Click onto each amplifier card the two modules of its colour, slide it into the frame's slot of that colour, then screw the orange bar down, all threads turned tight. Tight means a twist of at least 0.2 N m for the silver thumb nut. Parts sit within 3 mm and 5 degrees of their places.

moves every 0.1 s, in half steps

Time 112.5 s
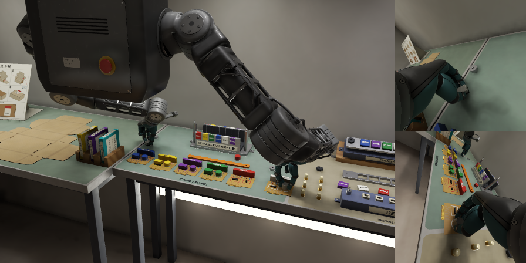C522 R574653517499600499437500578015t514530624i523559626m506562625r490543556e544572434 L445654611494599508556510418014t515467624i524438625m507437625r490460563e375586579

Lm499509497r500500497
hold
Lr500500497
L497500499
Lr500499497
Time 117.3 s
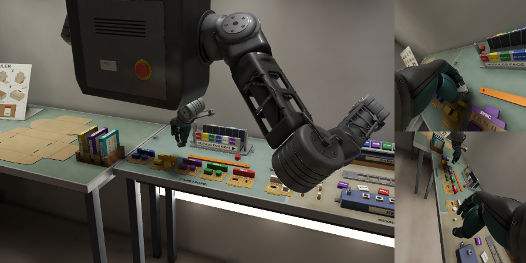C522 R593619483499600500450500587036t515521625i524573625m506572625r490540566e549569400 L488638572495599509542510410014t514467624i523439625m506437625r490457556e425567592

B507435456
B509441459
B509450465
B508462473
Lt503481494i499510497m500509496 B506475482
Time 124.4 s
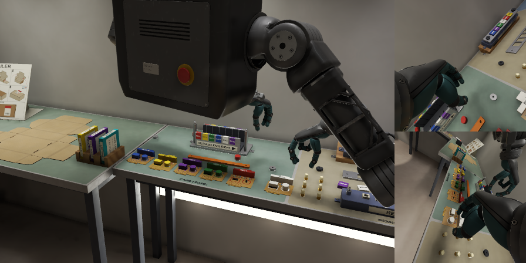C522 R583627509500600500419500559036t515521625i524573625m506572625r490540566e595582408 L557615565506600507430509430033t515477624i524429626m506429625r490460566e462561590

R456516567500478500500 L460474604500528500500
R456516567500478500500e493540584 L456478604500528500500
R455516565500478500500e488536584 L450484603501530502500
R455516565500478500500 L445488602500530500500
R457516564500478500500 L441494599500530500500
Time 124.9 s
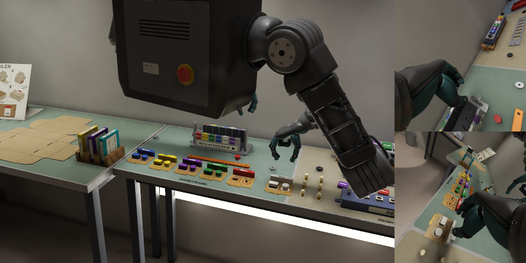C522 R572631526500600499409500542036t515521625i524573625m506572625r490540566e594591429 L545610590508600505414509449033t515477624i524429626m506429625r490460566e436547595

R458516565501476502500 L439498596500528500500e418450492
R458516565501478502500 L435502593500530500500
R456516567500478500500 L432506593500530500500
R457518564500478500500 L429514588500530500500
R458518561502478499500 L430518580500528500500
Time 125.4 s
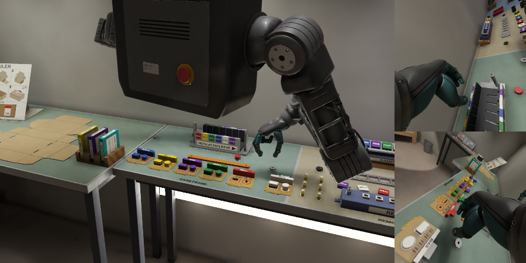C522 R561635542500600499403500523036t515521625i524573625m506572625r490540566e590594451 L528611613509600503404509473033t515477624i524429626m506429625r490460566e418536592

R461516559502480499500 L430524573498528501500
R460516557500480500500 L431528568500526500500
R461516559500480500500 L431536563500528500500
R459518560500480500500 L429544560500528500500
R459518560500478500500 L428556555500530500500
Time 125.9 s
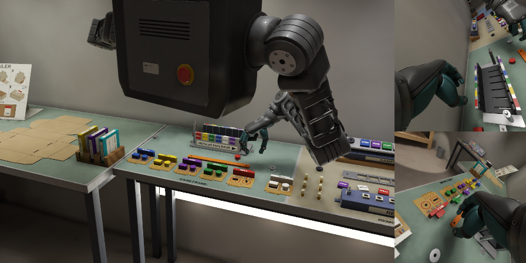C522 R551640557500600499400500505036t515521625i524573625m506572625r490540566e585593470 L510620630509600500401509495033t515477624i524429626m506429625r490460566e413537590

R459520563500478500500 L431568549500530500500
R457522564502478499500 L439582542500530500500
R457524564503478501500 L449594531500530500500e539550507
R461524554501480502500e465462577 L465594519500526500500e546550507
R470524544500488500500e478460563 L481580511502520499500e544546503
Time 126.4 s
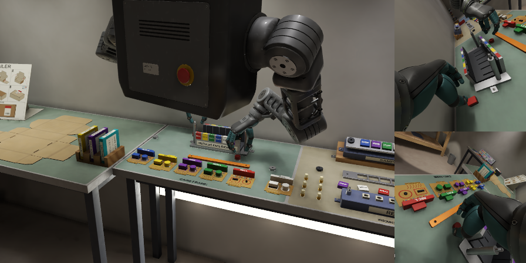C522 R541645572500600499401499487036t515521625i524573625m506572625r490540566e575585491 L497641638509600498402509519033t515477624i524429626m506430625r490460566e419549590

R484518528e489470540 L493554504
R493510511502498499500 L498526501500504500500
hold
L500500500
L500500500
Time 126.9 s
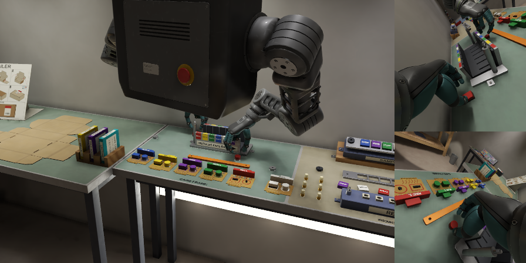C522 R539647575500600500401500485036t515521625i524573625m506572625r490540566e574582496 L496646639509600498403509522033t515477624i524429626m506430625r490460566e423553590

hold
hold
R500520500498500501500t500506500i500496500m500495500e497494507
R500536500e496488512
R500538500t500505500i500496500m500495500e496488512
R500526500t500505500i500496500m500495500e498492508
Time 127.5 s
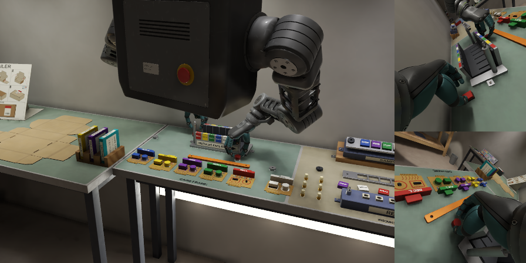C522 R539652575500600499401500485026t515527625i524569625m506568625r490540566e573580498 L496646639509600498403509522033t515477624i524429626m506430625r490460566e423553590

R500514500500502500500t500505500i500496500m500495500
Rt500505500i500496500m500495500
Rt500499500i500496501m500499500
Ri500496500
Rt500500499i500494499m500500499
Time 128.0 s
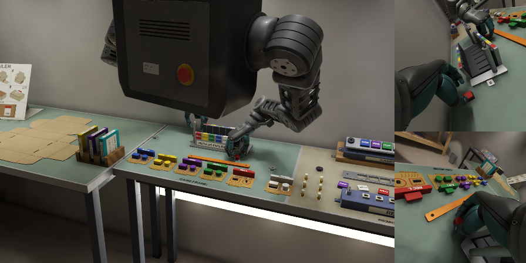C522 R539654575500600499401500486020t515528625i524563626m506564626r490540566e573580499 L496646639509600498403509522033t515477624i524429626m506430625r490460566e423553590

Rt500507498i500497499m500497499
Rt501514497i499496499m500494498r500500498
Rt502518495i499494498m500493497r500500497
Rt502516496r500500497
R500498500i499493498r500500497
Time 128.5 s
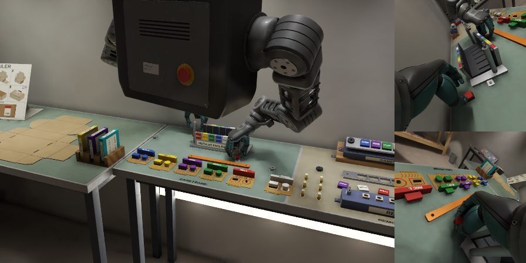C522 R539654575500600499401500486016t515531624i524562626m506563625r490540563e573580499 L496646639509600498403509522033t515477624i524429626m506430625r490460566e423553590

R500494500t501514496r500500497
R501486497500502500500r500500497e521498492
R502478487500508500500e539504476
R505474469500518500500r500501497e556518449
R505474447500530500500
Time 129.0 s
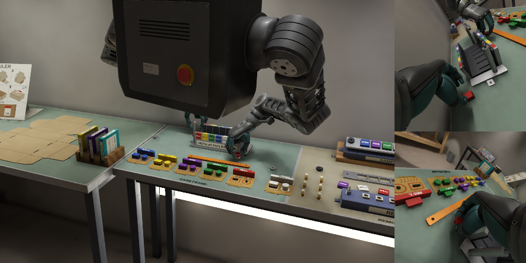C522 R540650572500600499400500492016t515531624i524562626m506563625r490541559e580581494 L496646639509600498403509522033t515477624i524429626m506430625r490460566e423553590

R504476434500538500500t501515495i498492497m500492497
R503478428500540500500t501514496i498493498r500501499e549540393
R504480430500540500500t502516495i498492497e536534394
R504482430499542503500t502518494i498491497m499491496r500501499
R506486429499542503500t502520493i498490497m499490496r500501499
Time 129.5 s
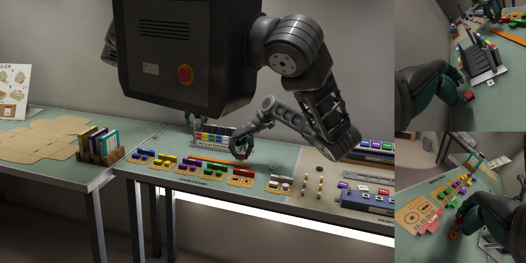C522 R541645555500600500403500526016t515531624i524562625m506563625r490542556e592589468 L496646639509600498403509522033t515477624i524429626m506430625r490460566e423553590

R505490427500540500500
R505494427500540500500
R503498428500540500500
R506506429500542500500
R504514430500540500500
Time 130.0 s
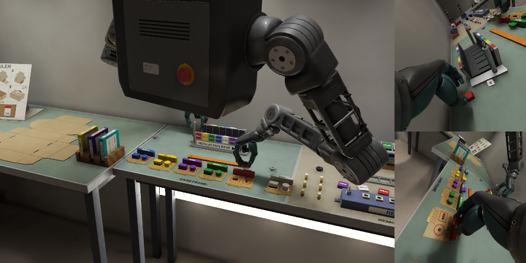C522 R542644537500600500419500558016t516532624i523562626m506563625r490543556e596591442 L496646639509600498403509522033t515477624i524429626m506430625r490460566e423553590

R504522441500538500500
R502530461500532500500
R501526483500524500500t501517495i499490497
R501516495t501513496i499492497m500493497
hold
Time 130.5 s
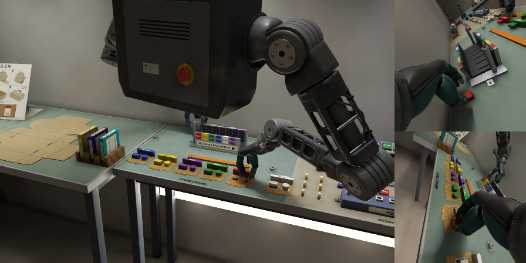C522 R542649528500600500435500576016t515531624i524562625m506562625r490543556e593591428 L496646639509600498403509522033t515477624i524429626m506430625r490460566e423553590

Ri499493498
Rt501514496
hold
hold
R498500501
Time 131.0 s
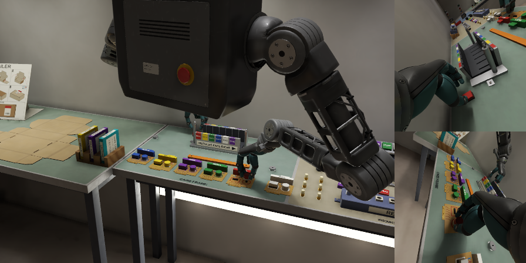C522 R542649528500600500435500576016t515531624i524562625m506562625r490543556e593591428 L496646639509600498403509522033t515477624i524429626m506430625r490460566e423553590

hold
hold
hold
R501504502 L498520501t500496500i500506500m500505500
R502508503 L494540501
R501512506 L496542500500498500500i500506500m500505500
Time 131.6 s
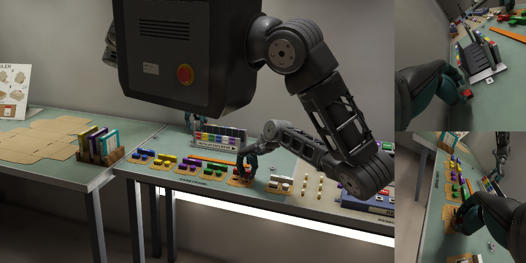C522 R542650528500600500435500576016t515531624i524562625m506562625r490543556e593592429 L496650639509600498403509522026t515475624i524434626m506433625r490460566e425555589

R500512507 L497528499t500497500i500506500m500505500
R498512508 L499512503t500497500i500506500m500505500
R500510507 Lt500497500i500506499m500505500
R500506504 Lt500496500i500506499m500505500
R501506502t501516495i498492497m500492497 Lt500501500i500501500m500505500
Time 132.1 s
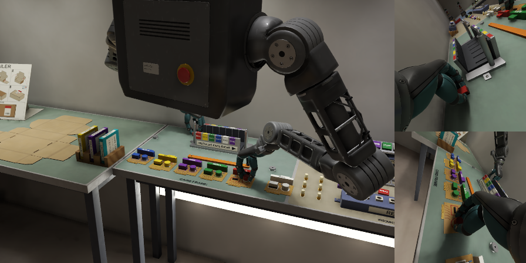C522 R542652530500600500435500576016t516531624i524562625m506562625r490543556e592592430 L496653639509600498403509521016t515472624i524441625m506440626r490460566e427558589

Rt501518494i498491497m500491497 L499500498t500496499i499502499m500501499
Rt501520493i498490497m500490496 Lt501487496i498505498m499504497r500500498
Lt502479494i498508497m499507496r500500497
Lt502480494i498509497r500500497
Li499510496m500509496r500500497
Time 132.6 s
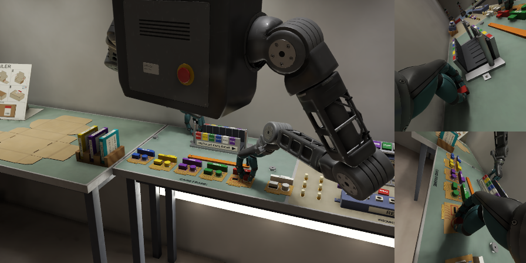C522 R542652530500600500435500576016t516531624i524561625m506562625r490543556e592593430 L496653639509600498403509521014t515470624i523441625m506441625r490460563e427558589

Rt502528489i498486495m499486494 Lr500500497
R500506500t503531487i498485494m499485493 Lr500500497
R500508500i497485494 Lt502481494i498509497r500500497
R501510497t503531487
R501516495 Lr500499498
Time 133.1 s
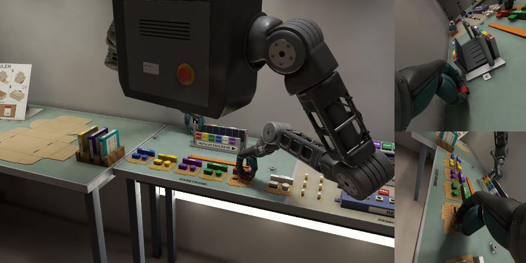C522 R542653530500600500435500576015t516531624i524561625m506562625r490543556e592593430 L496653639509600498403509521014t515470624i524442625m507441625r490460559e427558589

R502520492
R504526491
R504530488 Lr500499498
R503532486
hold
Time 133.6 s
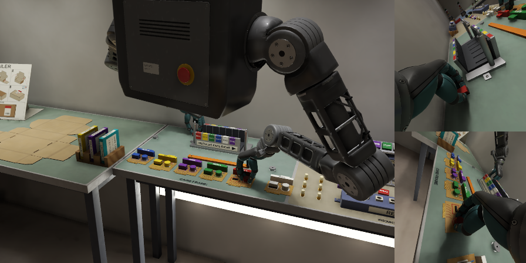C522 R542654530499600501435499576015t516532624i523561625m506562624r490543556e592592430 L496653639509600498403509521014t515470624i524442625m507441625r490458556e427558589

hold
hold
R501514495t502524491i498488496m500489496 L499496498
R500506500t501508498i499496499m500496499 L499490498
R499504503t500499500i500501500m500501500 L501470497
R500500500t500497500i500503500m500503500 L504448495
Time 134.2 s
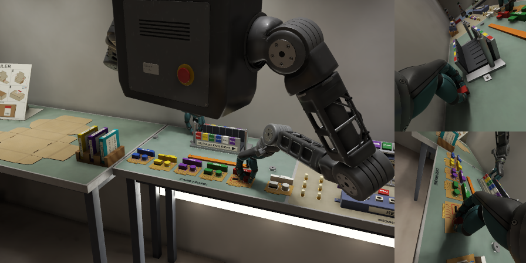C522 R542654530500600500435500576017t516530624i523562625m506562625r490543556e592593430 L496651639509600498403509521014t515470624i524442625m507441625r490458556e425556589

R500482500t500496500i500505500m500505500 L512422488501488502500e450444502
R502462499t500491500i500510500m500511500r500498504 L519408474500474500500e435430497
R512454497500502500500i500508500m500508500r500497506 L532410452502466499500
R525460492500504500500t499496500m500504501r500498507 L541426437502466499500
R539468488500510500500i500501500r500500506 L546448430499470498500
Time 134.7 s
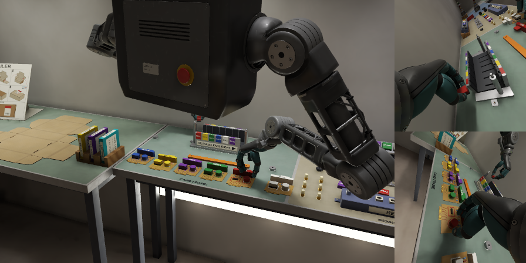C522 R544646529500600500436500577037t515521624i524572625m506573625r490540562e595591429 L502631631509600502400509501014t515470624i524442625m507441625r490458556e411541588

R548470487500516500500r500500504 L542464435499474498500e486460499
R550472486500518500500 L535476439499476498500
R547474488500518500500 L531484444499480498500
R542478488500516500500 L528494443497480499500
R540480489500516500500 L528496446500482500500
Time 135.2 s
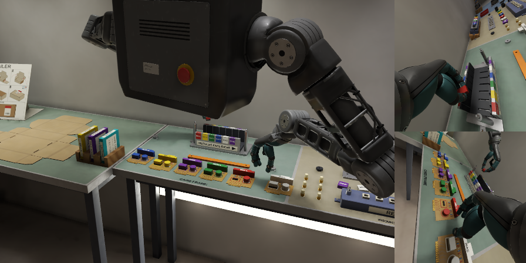C522 R556639526500600500448500585036t515521624i524573625m506573625r490540566e599585422 L511625615510599502402510481014t515470624i524442625m507441625r490458556e409534588

R542478488500516500500 L529496445500480500500e496526493
R552476485500520500500 L531500436500476500500e493544488
R558472483500522500500 L534506425499472498500e500554488
R567470480500526500500 L538508413501468497500e512556493
R575468480500528500500 L540512405501466497500
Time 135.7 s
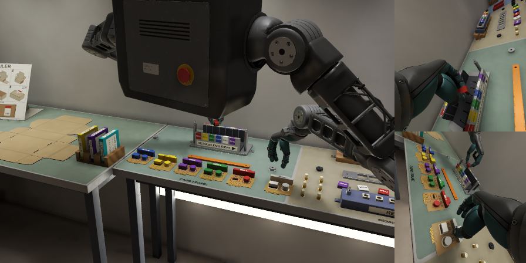C522 R569633522500600500464500593036t515521624i524572625m506573625r490540566e603578414 L519626598509600504408510462014t515470624i524442625m507441625r490458556e409544586

R578466478500528500500 L540516401502464496500
R580466477500528500500 L538522397501464497500
R580468477499528498500 L534524395501464497500
R580468477500530500500 L531528397502464499500
R581468479500530500500 L526532397502464499500e576592475
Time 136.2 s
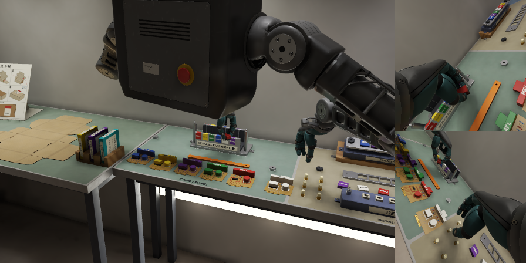C522 R589625517500600500488500599036t515521624i524572625m506573625r490540566e609564405 L528631572509599508424512436014t515470624i524442625m507441625r490458556e422564584

R580470477500530500500 L524536397500464500500
R581472479500530500500 L521538396500466500500
R581472479500530500500 L516542396500466500500t502480494m499508497r500499500
R582474478500528500500 L514544396500466500500
R582476478500528500500 L511546399500464500500e569574421
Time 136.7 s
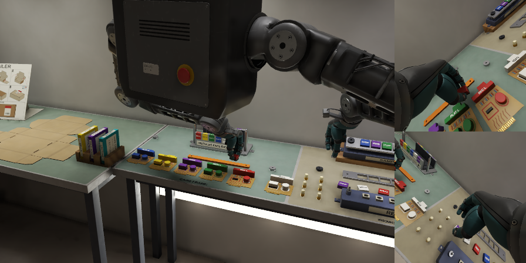C522 R610617511499600500514500599036t515521624i524572625m506573625r490540566e613548399 L533641546507599511447513416014t515470624i524442625m506441625r490457556e440587570

R572486480500526500500 L506544414500470500500
R556496484499522498500 L504540437502478499500
R531502493 L499528463500486500500
R512502497500504500500 L498514485
hold
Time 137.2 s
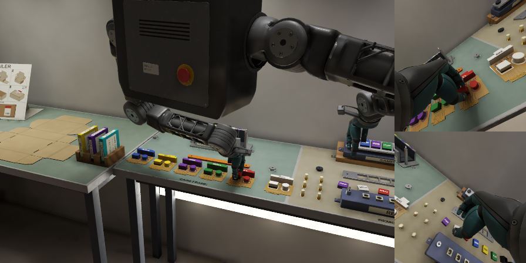C522 R622616508499600499528501596036t515521624i524572625m506573625r490540566e615539398 L533649532505599512463513408014t515470624i524442625m506441625r490457556e449597557

hold
hold
hold
hold
L499500503
hold
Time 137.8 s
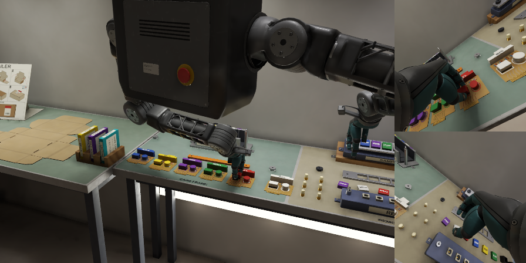C522 R622616508499600500528501596036t515521624i524572625m506573625r490540566e615539398 L533649532505599512462513408014t515470624i524442625m506441625r490457556e449596557

hold
hold
L499506505501498502500
L497510511
L498514515501498502500
L497514514
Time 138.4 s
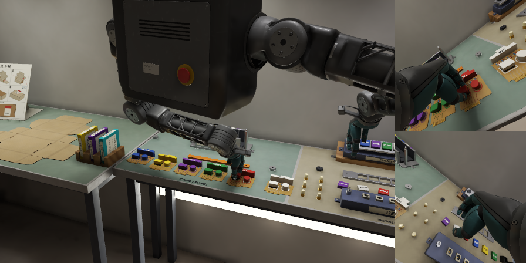C522 R622616508499600500528501596036t515521624i524572625m506573625r490540566e615539398 L533651534504599512463513408014t515470624i524442625m506441625r490457556e448596557

L497512511
L500510507
L500508504
L499506503
hold
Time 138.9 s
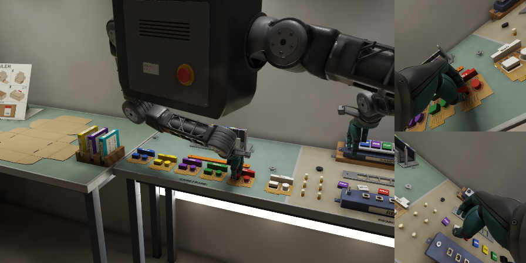C522 R622616508499600500528501596036t515521624i524572625m506573625r490540566e615539398 L533653536504599512463513408014t515470624i524442625m506441625r490457556e447596558

L498506501t501481493
hold
hold
Lt502473490i497514495m499513494
L498506501t503469487i497516493m499515492
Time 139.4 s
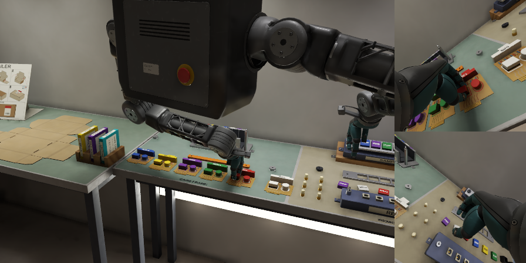C522 R622616508499600500528501596036t515521624i524572625m506573625r490540566e615539398 L533653536504599512463513408013t515470624i524442625m506441625r490457556e447596558

L498510501t503468487i497517493
L496514500
L493518500498500501500m500515493
L489524502497500502500
L487530501495500503500e495498503
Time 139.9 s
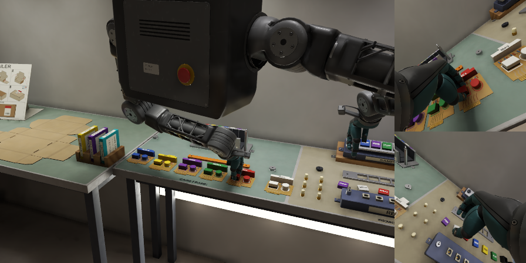C522 R622616508499600500528501596036t515521624i524572625m506573625r490540566e615539398 L533654536505599511463512408013t515470624i524442625m508442625r490457556e447596557

L486534499
L486532499498500504500
hold
hold
L495518499t502483495i498509497m498508497
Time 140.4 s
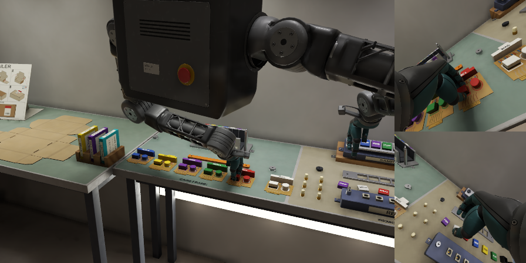C522 R622616508499600500528501596036t515521624i524572625m506573625r490540566e615539398 L533654536505599510464512408012t515469624i524442625m508442625r490457556e446596558

L499508498t500499500i500501500m500501500
L501506497t500502500i500498500m500498500
L498500497t500504500i500496500m501496500
L498474497t500509500i500489500m500488500r500501502
L499448498t500508500i500488499m500487499r500501505e503492512
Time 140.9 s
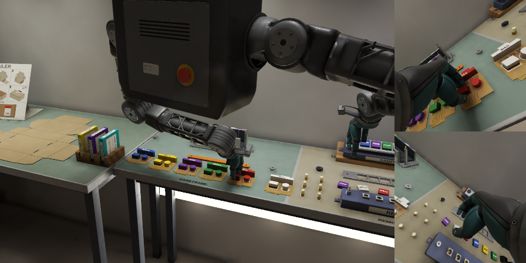C522 R622616507499600499528501596036t515521624i524572625m506573625r490540566e615539398 L532651535503599510463510408028t515476624i524433626m508433625r490458557e447596558

L500452500t500503500i500492499m498490499r500501505
R501500502 Li500498500m498498500r500501506
Lr500501505
Lt500499501m500502501r500501504
hold
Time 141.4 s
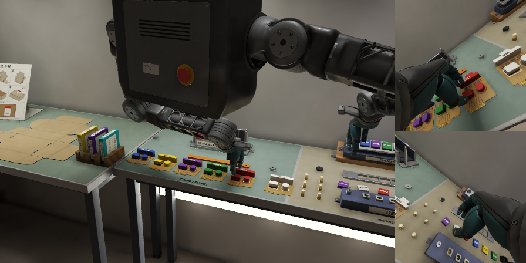C522 R622616508499600499528501596036t515521624i524572625m506573625r490540566e615539398 L532647535503599510463510407034t515478624i524429625m507428625r490459565e447595560

Lt500501501i499499501m500502500
Lt500508501i498490502m499509496
Lt500520501i496478501m498524477
Lt500529499i493472498m499524462
Lt500526497i496477496m498515462
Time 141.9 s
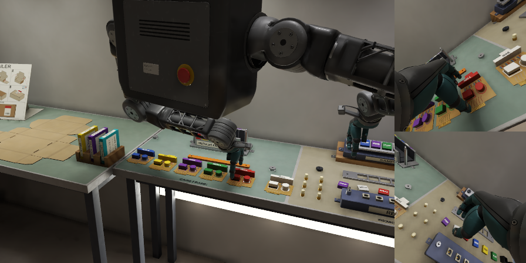C522 R622616508499600500528501596036t515521624i524572625m506573625r490540566e615539398 L532647535503599510463510407059t515502625i519402626m504455593r490460566e447595559

Li497487497
Li497496498m501501489
Lm501500494
Li498500500
hold
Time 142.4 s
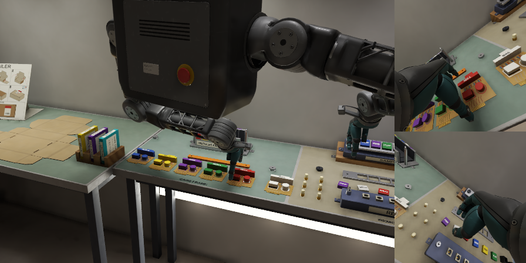C522 R622616508499600500528501596036t515521624i524572625m506573625r490540566e615539398 L532647535503599510463510407072t515512623i515394623m506457575r490460566e447595559

hold
hold
L484490512497504499500t500483502i499511502
L463484527496510500500
L435482551490526499500t500486501i500513501
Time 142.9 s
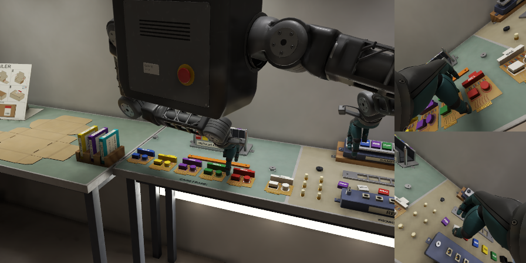C522 R622616508499600500528501596036t515521624i524572625m506573625r490540566e615539398 L528645539503600507459508409051t515497625i515405626m506457575r490460566e443593562

L418488562484542496500t500491500i500511500e371404581
L408492568481552495500t500492499i500510499e352370581
L408494568479554496500t500497499i500508499e358354559
L410496567479554496500t500497500i500504500e368350534
L409498565479552496500t501492500i501508500m500500499
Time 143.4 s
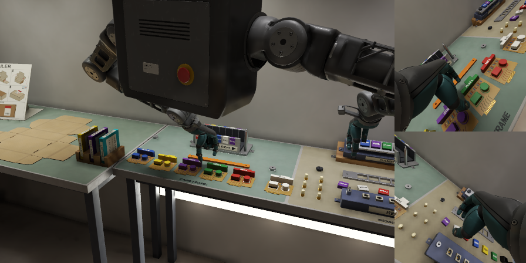C522 R622616508499600500528501596036t515521624i524572625m506573625r490540566e615539398 L505643555505599488424496435036t515489624i515419625m506457575r490460566e410563578

L414500562479550496500t500498500i500501500
L419502559479546496500
L436502549482538497500
L455500537488528496500
L468500524492520498500
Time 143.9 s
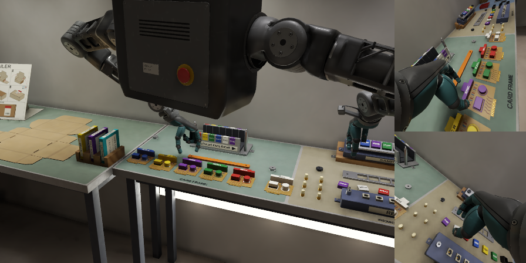C522 R622616508499600500528501596036t515521624i524572625m506573625r490540566e615539398 L489642566502596473407492463034t515487624i515419625m506457574r490460566e395540576

L470502520493518500500
L470502520493518500500
L470502523493518500500
L470502523492520498500
L468502524492520498500
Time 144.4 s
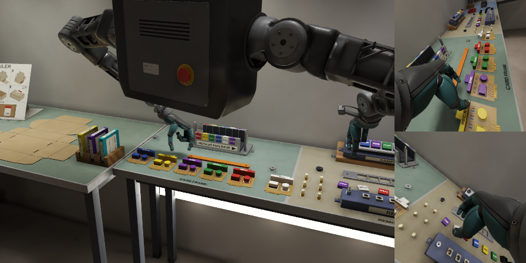C522 R622616508499600500528501596036t515521624i524572625m506573625r490540566e615539398 L481643572499594467403491478034t515487624i515419625m506457574r490460566e393535576

L465502524490522499500
L463500525490522499500
L465500526491522496500
L450504537488530496500
L431508552482542497500
